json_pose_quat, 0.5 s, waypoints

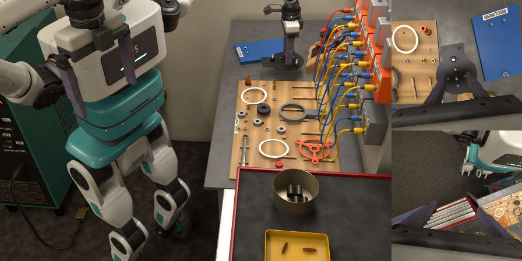R 330 -230 450, 0 0 -100, 0 100 0, 128. L 291 639 78, 1 1 -100, -62 78 0, 59. Base. Camera 944 -629 954, -51 55 -66, 77 63 -7
{"right": {"position": [0.330, -0.230, 0.450], "rotation": [0.001, 0.000, -1.000, 0.000], "gripper": 0.128}, "left": {"position": [0.291, 0.639, 0.078], "rotation": [0.006, -0.330, 0.944, 0.001], "gripper": 0.059}, "base": [0.000, 0.000, 0.000]}

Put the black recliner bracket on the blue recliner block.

{"right": {"rotation": [0.000, 0.000, -1.000, 0.000]}, "left": {"position": [0.187, 0.702, 0.076], "rotation": [0.000, -0.367, 0.930, -0.001], "gripper": 0.048}}
